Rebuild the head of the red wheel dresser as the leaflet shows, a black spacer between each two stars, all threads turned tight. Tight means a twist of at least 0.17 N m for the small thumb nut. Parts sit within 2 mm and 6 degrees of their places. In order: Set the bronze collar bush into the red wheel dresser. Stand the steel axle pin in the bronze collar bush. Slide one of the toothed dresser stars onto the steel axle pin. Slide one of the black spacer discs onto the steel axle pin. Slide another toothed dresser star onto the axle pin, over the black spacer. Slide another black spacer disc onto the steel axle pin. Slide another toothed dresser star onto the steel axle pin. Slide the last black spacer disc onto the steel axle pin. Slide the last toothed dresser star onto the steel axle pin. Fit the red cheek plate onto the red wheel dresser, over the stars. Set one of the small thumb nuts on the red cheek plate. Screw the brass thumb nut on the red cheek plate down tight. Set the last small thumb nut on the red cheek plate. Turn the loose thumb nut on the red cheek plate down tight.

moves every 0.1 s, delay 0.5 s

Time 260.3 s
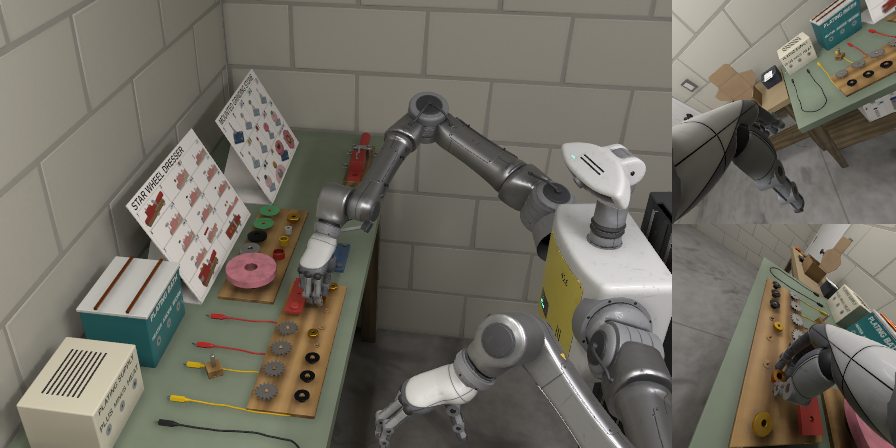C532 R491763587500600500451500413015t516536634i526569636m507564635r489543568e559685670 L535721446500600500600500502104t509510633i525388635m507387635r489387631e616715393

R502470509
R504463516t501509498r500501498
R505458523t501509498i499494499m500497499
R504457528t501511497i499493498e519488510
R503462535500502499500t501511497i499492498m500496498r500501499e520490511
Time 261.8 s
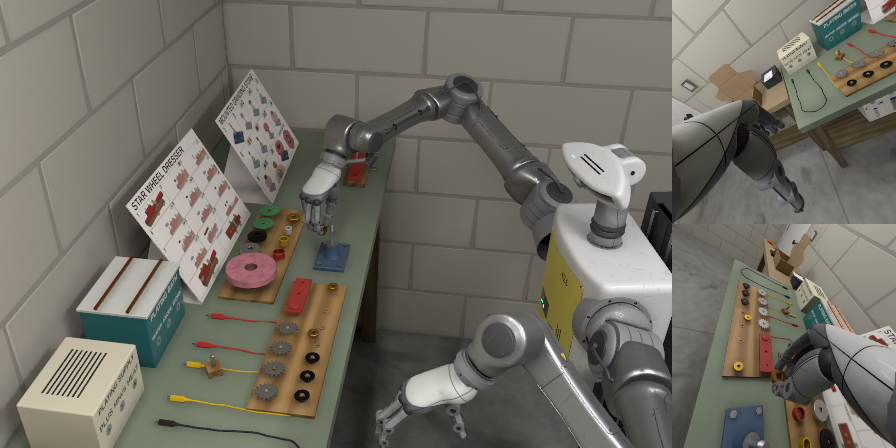C532 R492733621500600500435500424014t516536634i526568636m507564635r489546560e583678684 L535720446500600501600500502104t509510633i525388635m507387635r489387631e616715393

R507499553500514500500t501511497
R509499554501514500500t501511497
R510499553501513500500t501511496
R512499552500513501500t501511496
R513499552500513501500t501510496
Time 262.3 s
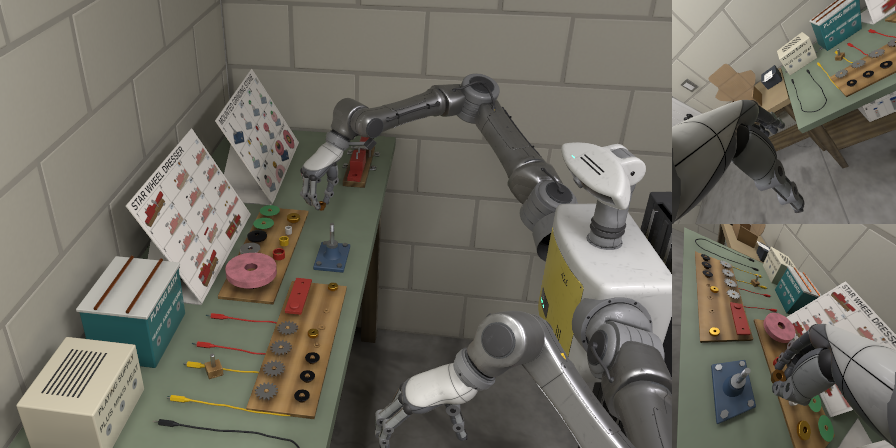C532 R491733650500600500417500444014t516536634i526568636m507564635r489546560e595681691 L535720446500600501600500502104t509510633i525388635m507387635r489387631e616715393

R515499551500513500500t500510497
R516499551500513500500t500510497
R518499551500513500500t500510497
R519499551500512500500t500510497
R519499551500512500500t500510497
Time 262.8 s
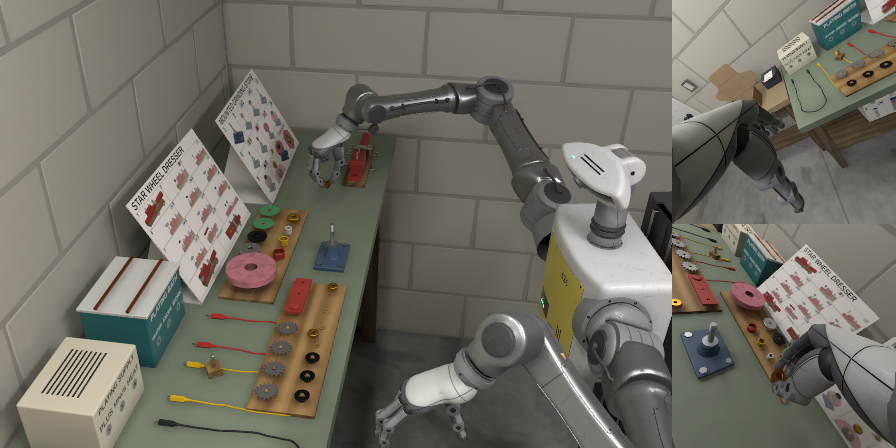C532 R495733679500600499406499467014t516536634i526568636m507564635r489546560e606684695 L535720446500600501600500502104t509510633i525388635m507387635r489387631e616715393

R518498550500512500500t500510497i498491497
R519498550500512500500t500510497
R518500548500512500500t500510497
R517505543500511500500t500510498
R513510534501509501500t500511498i499492498m500498500
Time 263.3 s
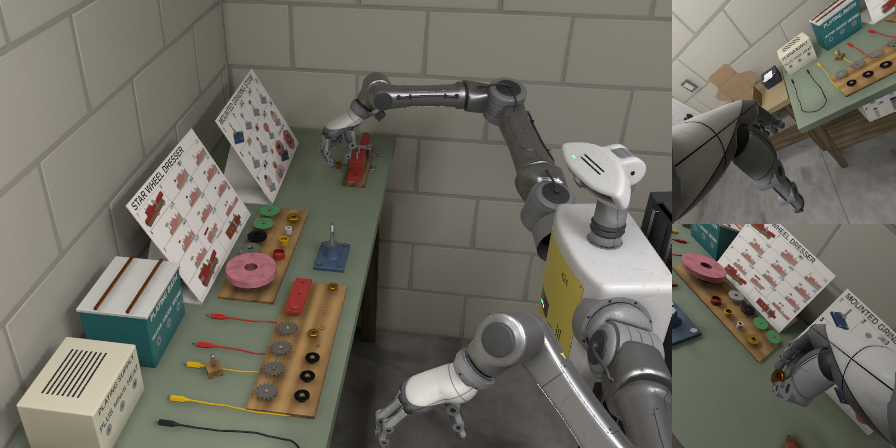C532 R503733707499600498401499490014t516536634i526568636m507564635r489546560e615686697 L535720446500600500600500502104t509510633i525388635m507387635r489387631e616715393

R508515520501505501500t501511497
R504516507t501511497
R501511500t500511497
Rt500510497
Rt500510497
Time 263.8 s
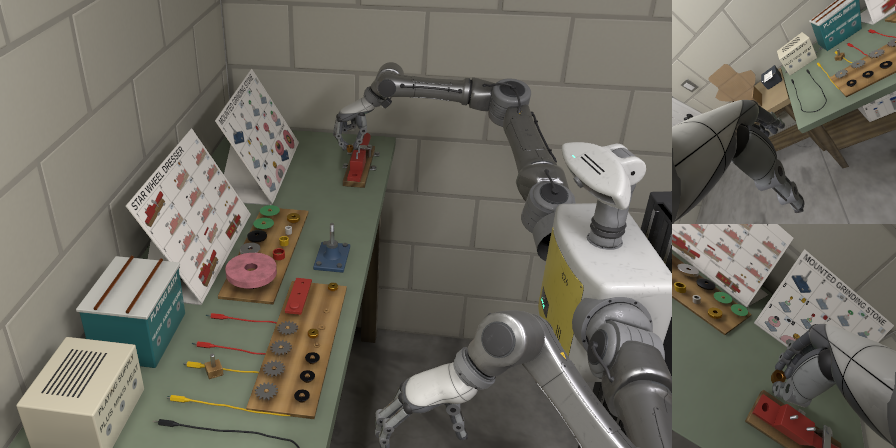C532 R512734733499600496401499511014t516535634i525568635m507564635r489546560e618687698 L535720446500600500600500502104t509510633i525388635m507387635r489387631e616715393

R502498499t500510497
Rt500510497
Rt500510497
R500498498t500510497
Rt500510497
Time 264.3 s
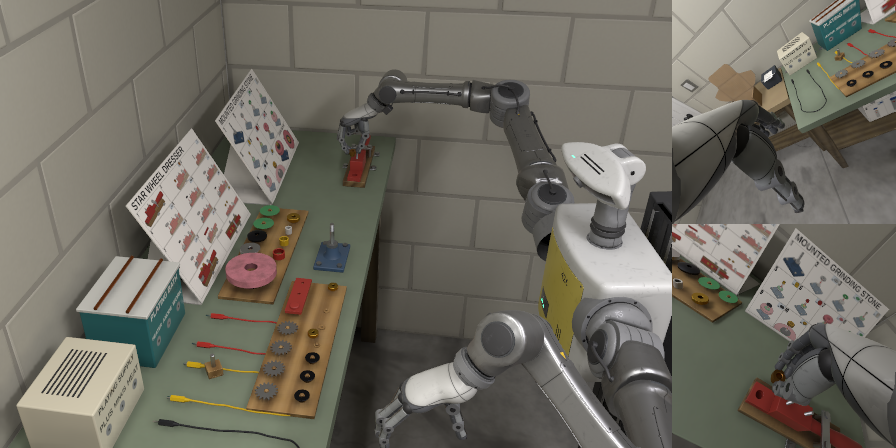C532 R514740738498600497401498516014t516536634i526568636m507564635r489546560e618688698 L535720446500600500600500502104t509510633i525388635m507387635r489387631e616715393

Rt500510497i498491497
Rt500510497
Rt500510497
Rt500510497
R502503499t500511497m500498499
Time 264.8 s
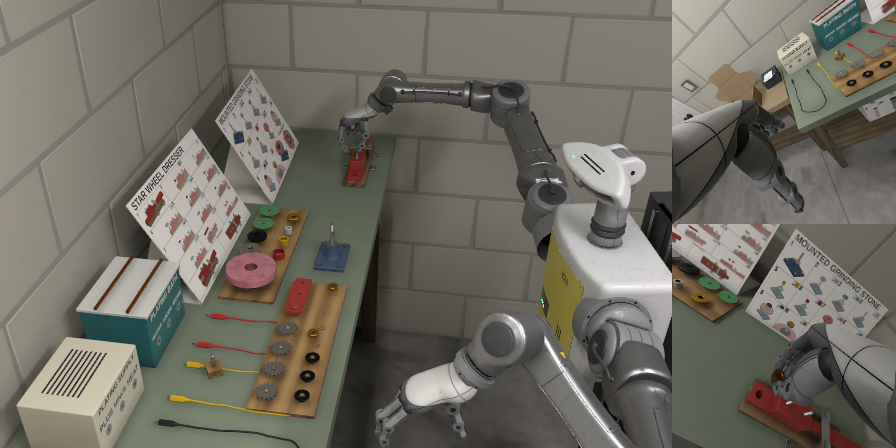C532 R514740738498600497401498516014t516536634i526568636m507564635r489546560e618688698 L535720446500600500600500502104t509510633i525388635m507387635r489387631e616715393

R505511501500501500500t500511497
R506520502t500511497
R505526502t500511497
R503526501500500501500t500511497
R502521499t500511497
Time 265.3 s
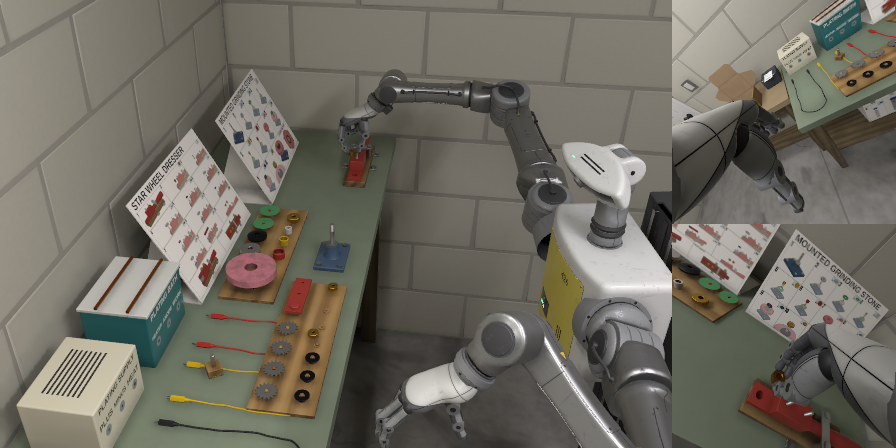C532 R514740738498600497401498516014t516535634i525568635m507564635r489546560e618688698 L535720446500600500600500502104t509510633i525388635m507387635r489387631e616715393

R502513499t500511497
Rt500511497
R501500499t500511497
Rt500511497
Rt500511497
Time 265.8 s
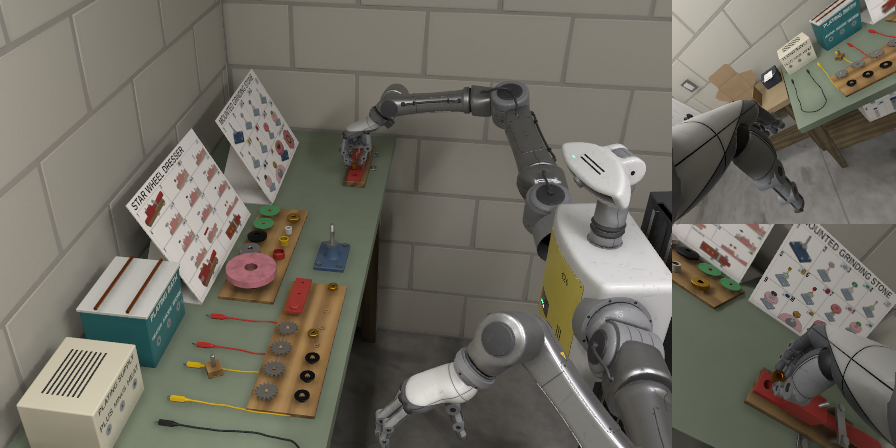C532 R515752739497600497401498517014t516535634i525568635m507564635r489546560e619689698 L535720446500600500600500502104t509510633i525388635m507387635r489387631e616715393

R501500500t500511497
R501503499t500511497
R501505499t500511497
R500504499t500511497
R500503499t500511497
R501503499t500511496
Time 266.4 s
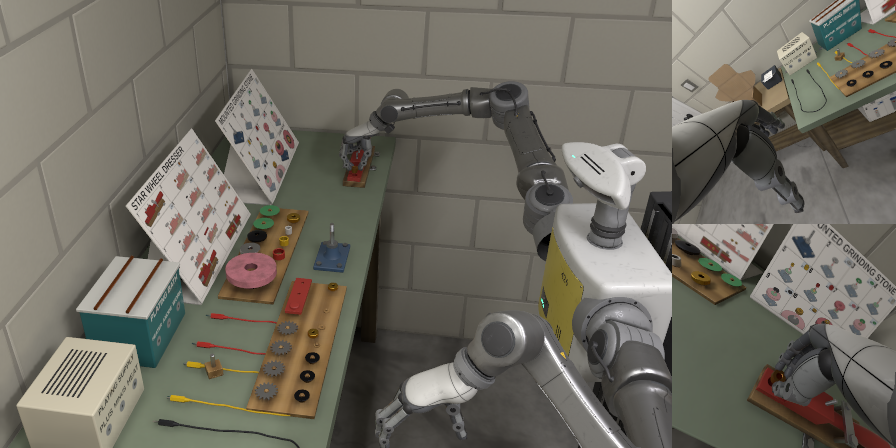C532 R515755739497600497401498517014t516535634i525568635m507564635r489546560e618689698 L535720446500600500600500502104t509510633i525388635m507387635r489387631e616715393

R502503499t500511497
Rt500511497i499492498
Rt500511497m500499500
Rt500512497
Rt500512497
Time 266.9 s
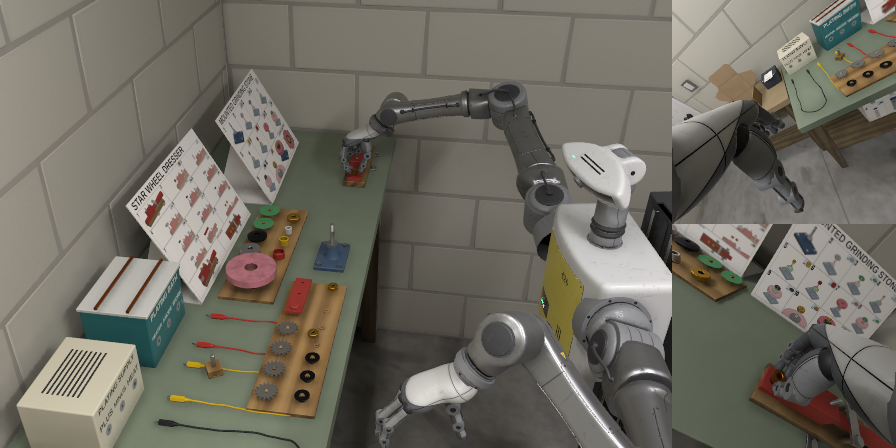C532 R515757739497600497401497517014t516535634i525567635m507563635r489546560e618689699 L535720446500600500600500502104t509510633i525388635m507387635r489387631e616715393

R501500500t500511497
R500498499t500511496
R500495499t500511496
R501494499t500511497
R501494499t500510497i499491497m500498499
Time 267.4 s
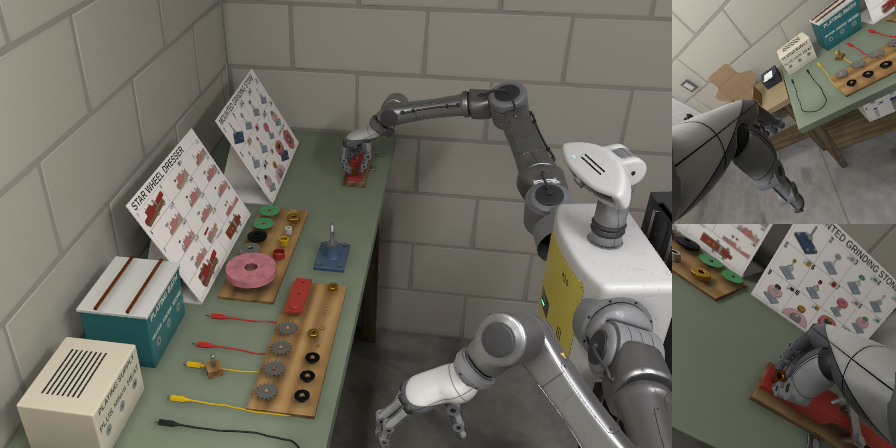C532 R515758739497600497401497517014t516535634i525568635m507564635r489546560e618689699 L535720446500600500600500502104t509510633i525388635m507387635r489387631e616715393

Rt500510498
Rt500510497
Rt500511497
Rt500511497
R501499500499500499500t500511497
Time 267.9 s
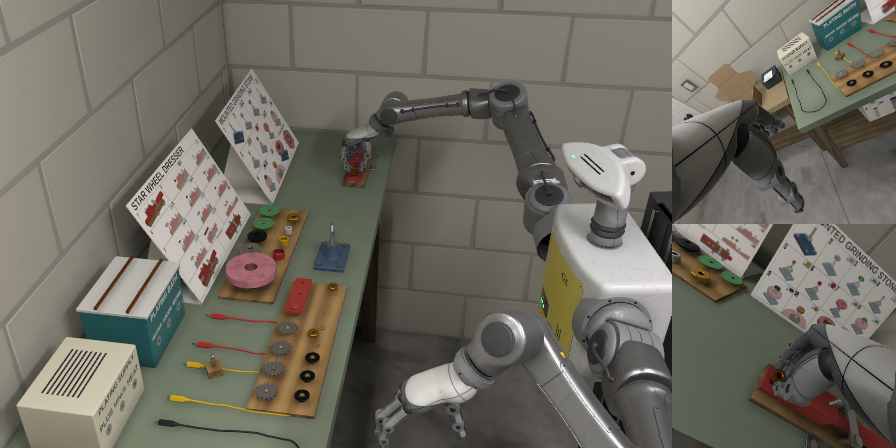C532 R515757739497600497401498517014t516536634i526568636m507564635r489546560e618689699 L535720446500600500600500502104t509510633i525388635m507387635r489387631e616715393

Rt500511497
R501499500499500498500t500511497
R501500500498500497500t500511497
R501500500498500497500t500511497
R501500499499500498500t500511497
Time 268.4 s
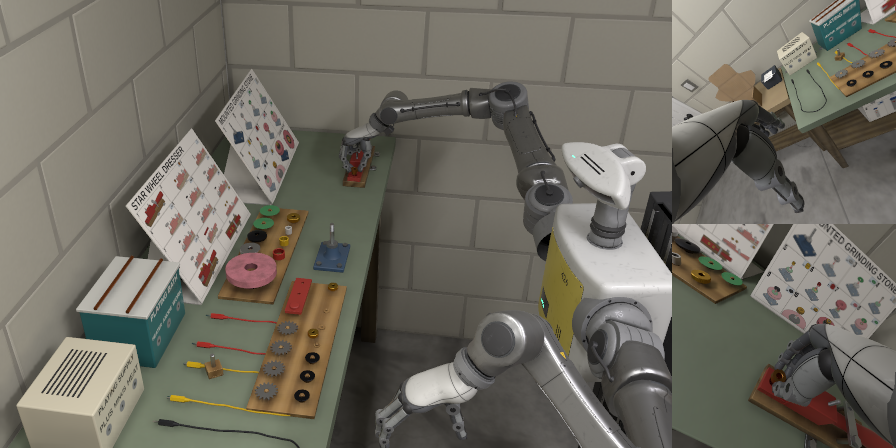C532 R515756739497600497401498517014t516535634i526568635m507564635r489546560e618689699 L535720446500600500600500502104t509510633i525388635m507387635r489387631e616715393

R501500500499500498500t500511497
R501501500t500511497
R500502499t500511497
R500503499t500511497
R501502499t500511497
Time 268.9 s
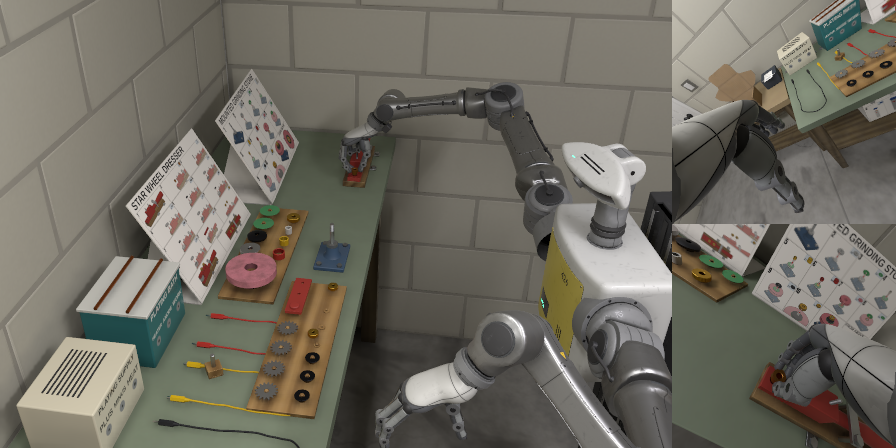C532 R515757739502600494401503517014t516535634i526568635m507564635r489546560e615690698 L535720446500600500600500502104t509510633i525388635m507387635r489387631e616715393

Rt500511497
Rt500511497
Rt500511497
Rt500511497
R501500499t500511497
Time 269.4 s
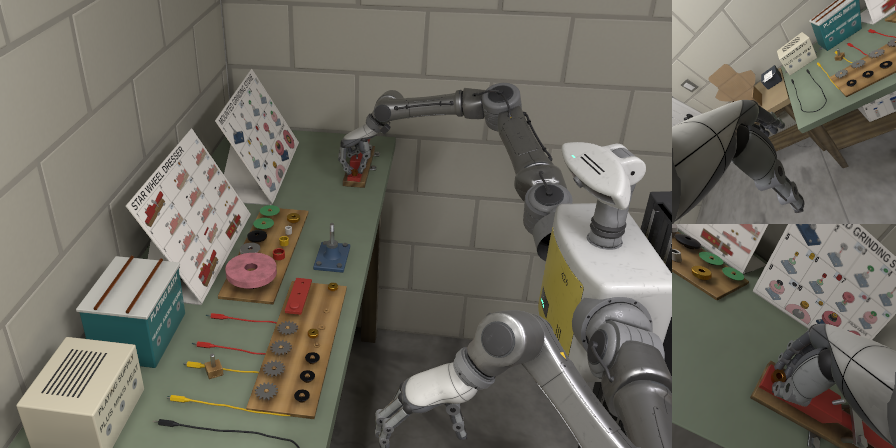C532 R515758739503600493401504517014t516535634i526568635m507564635r489546560e614690698 L535720446500600500600500502104t509510633i525388635m507387635r489387631e616715393

Rt500511497
R501500499t500505499i499496499m500499500
Rt500501500i500500501m500500501
Rt500499500i500501500m500501500
Rm500502500
R501501500i500502500m500502500
Rt500499500i500502500m500503501
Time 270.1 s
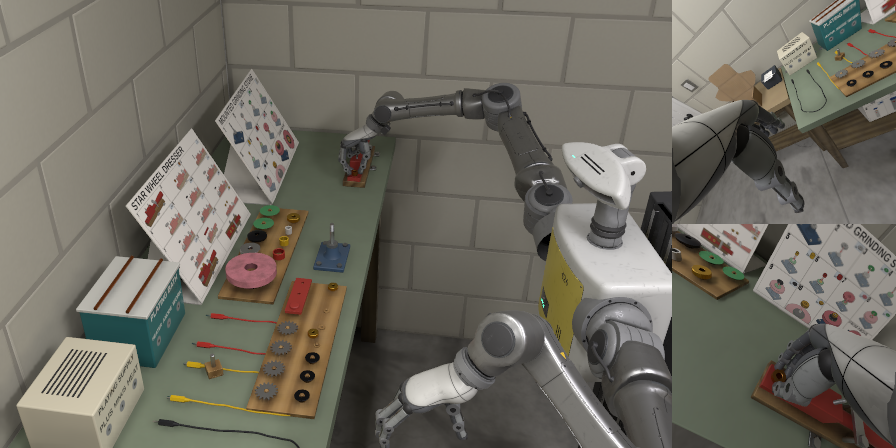C532 R515759739503600493401504517014t516535634i526568635m507563635r489546560e614690698 L535720446500600500600500502104t509510633i525388635m507387635r489387631e616715393

Rt499496500i500506500m500507501r500500501
Rt499494500i500508500m500511501r500498505
Rt499496500i500508500m500512501r500497507
Ri500504500m500511501r500497507
Ri500498500m500509501r500499506
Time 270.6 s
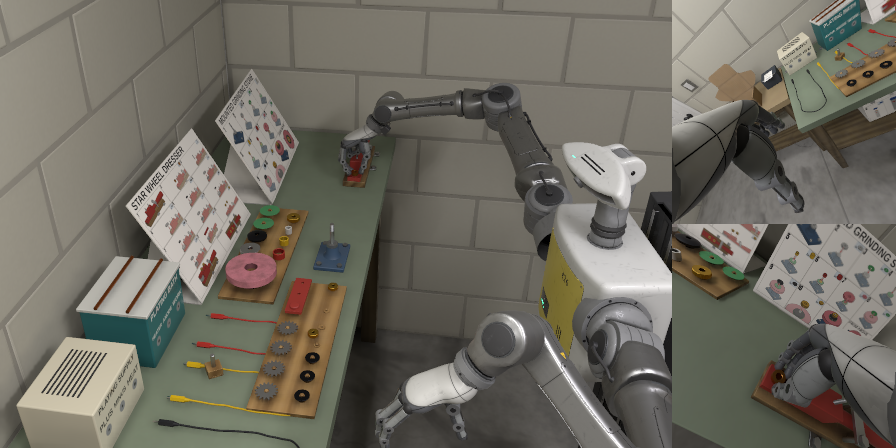C532 R515759739503600493401504517017t516533634i526568635m507564635r489546560e614690698 L535720446500600500600500502104t509510633i525388635m507387635r489387631e616715393

hold
Rm500505502r500500503
Rm500497501
Ri499499500m500494500
hold
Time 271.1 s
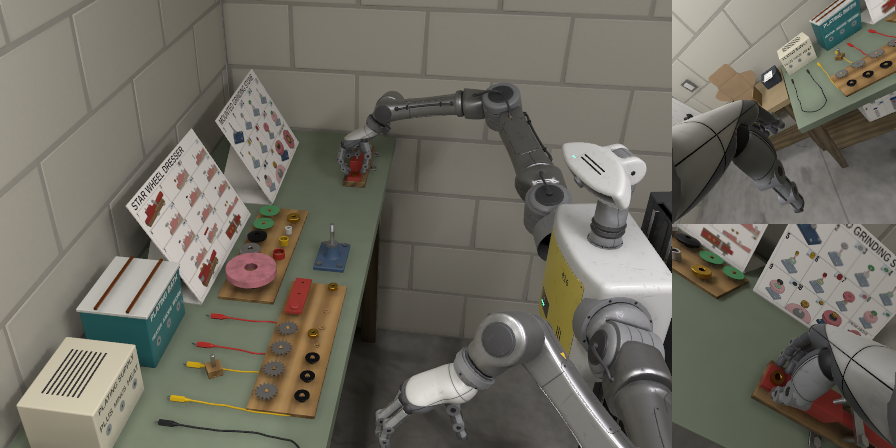C532 R515759739503600493401504517032t515528635i526577635m507574634r489543568e614690698 L535720446500600500600500502104t509510633i525388635m507387635r489387631e616715393

hold
R501487499m500497499
R501475499t500503500i500498500
R501463498t501505500i500495500m500495500
R499457495
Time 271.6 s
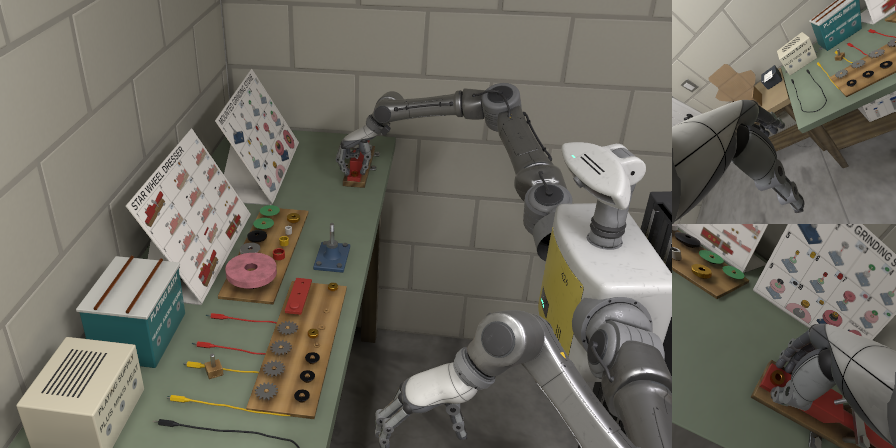C532 R515759739503600493401504517031t515528635i526574635m507576636r489543571e613690698 L535720446500600500600500502104t509510633i525388635m507387635r489387631e616715393

R492458483t500502499i500499500m501500500
R484465469t501506498i500498499m500498499r500500499
R477478458t500501500i501499500m500498500r501500500
R474490453501499500500
R472496451
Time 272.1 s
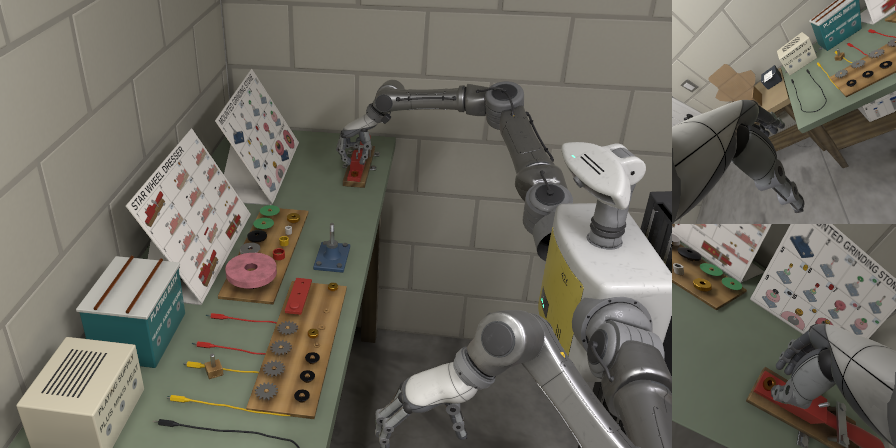C532 R515748739503600493401504517023t515531635i525570635m507571635r489543571e615689698 L535720446500600500600500502104t509510633i525388635m507387635r489387631e616715393

R471498451501499501500
R471499451e479497496
R472500451501499501500r499500500e477496495
R472499451e475497494
R472499451e472499493
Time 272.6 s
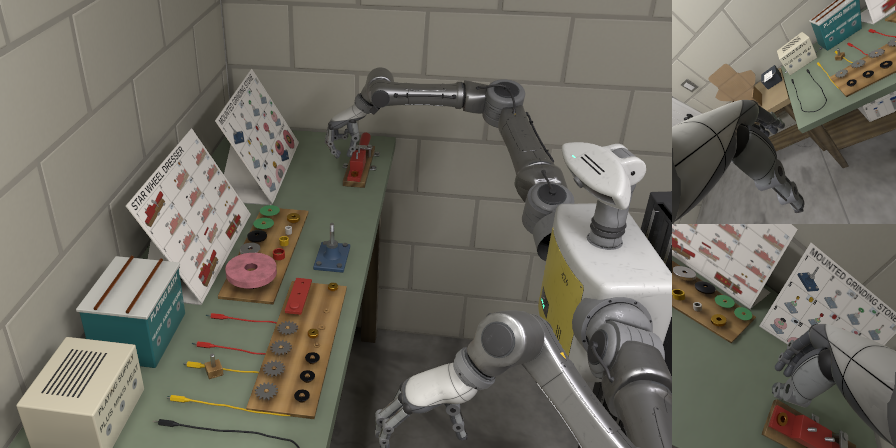C532 R504735720503600494401504516018t516534634i526568635m507568635r490543571e614687697 L535720446500600500600500502104t509510633i525388635m507387635r489387631e616715393

R472499451501499501500e469498491
R472499451
R473499450501499501500
R474499450
R475499450501499501500
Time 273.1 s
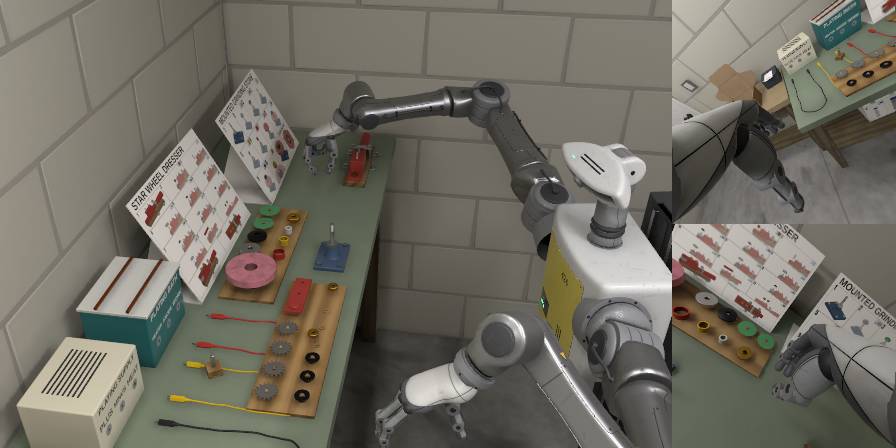C532 R489735693502600496401503515018t516533634i526568635m507568635r489543571e603686695 L535720446500600500600500502104t509510633i525388635m507387635r489387631e616715393

R476499450e465497481
R477499449501499501500e465497479
R478499448e466499478
R479499448501499501500e466499476
R479499448e466499473
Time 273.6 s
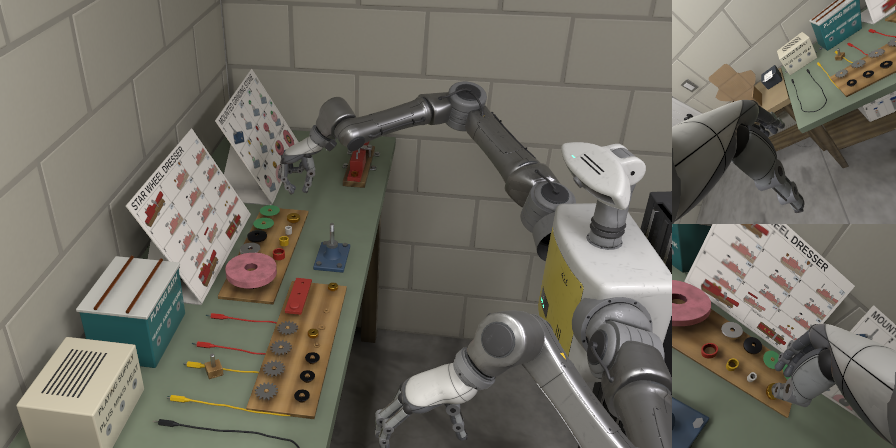C532 R474735667502600498401502514018t516533634i526568635m507568635r489543571e586685689 L535720446500600500600500502104t509510633i525388635m507387635r489387631e616715393

R480499448500499501500e467499471
R482499447
R483499447500499501500
R484499447
R485500447e472500463
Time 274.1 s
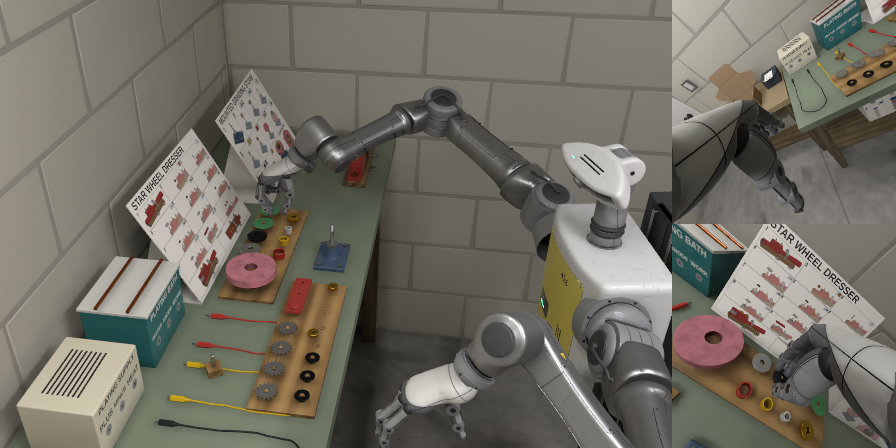C532 R461735639501600500401501512018t516533634i526568635m507568635r489543571e568684678 L535720446500600500600500502104t509510633i525388635m507387635r489387631e616715393

R486499447500499500500e474499461
R488498446e475501459
R489499445500499501500e476502457
R489500446e479503456
R489499446e480504453
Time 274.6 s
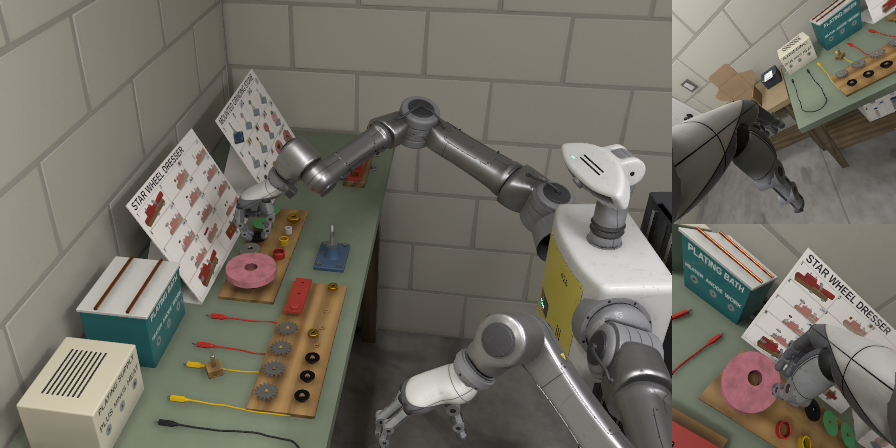C532 R451735610501600500401501511018t516533634i526568635m507568635r489543571e552684661 L535720446500600500600500502104t509510633i525388635m507387635r489387631e616715393

R490499446e482506451
R491499446500499501500e485506449
R491499446e487509446
R490499446499499501500e490510442
R490499446e493512437
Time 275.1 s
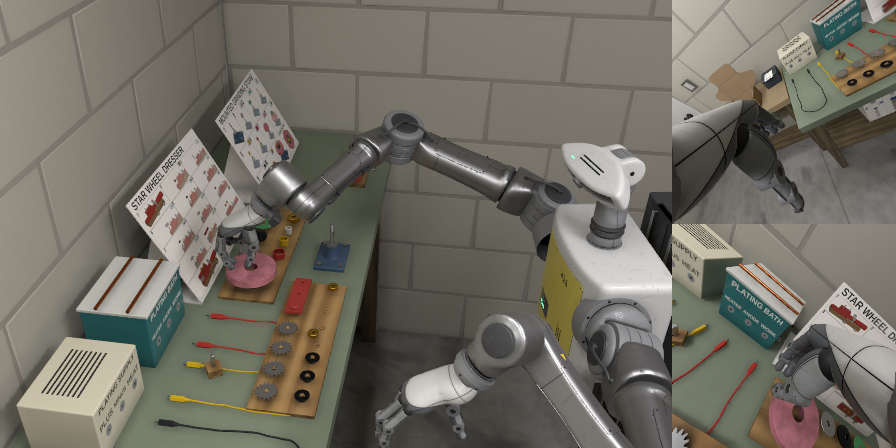C532 R444735577501600500400501510018t516533634i526568635m507568635r489543571e538684634 L535721446500600500600500502104t509510633i525388635m507387635r489387631e617715393

R490501447500499501500e497515432
R492510453
R494520463
R497524480
R500521494
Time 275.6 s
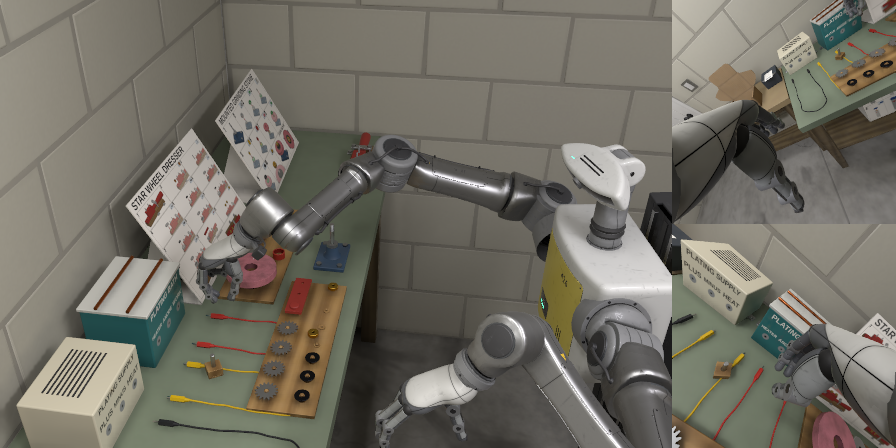C532 R439735550501600500400501508018t516533634i526568635m507568635r489543571e533687611 L535721446500600500600500502104t509510633i525388635m507387635r489387631e616715393

R501513502
hold
hold
hold
hold
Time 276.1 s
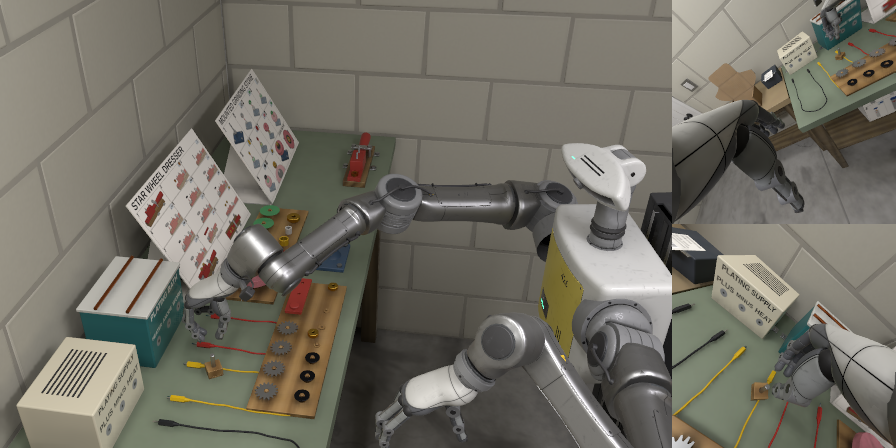C532 R435744530501600500400501508018t516533634i526568635m507568635r489543571e533696583 L535721445500600501600499502104t509510633i525388635m507387635r489387631e616715393

hold
R502499503
R503499504
R503499504
hold
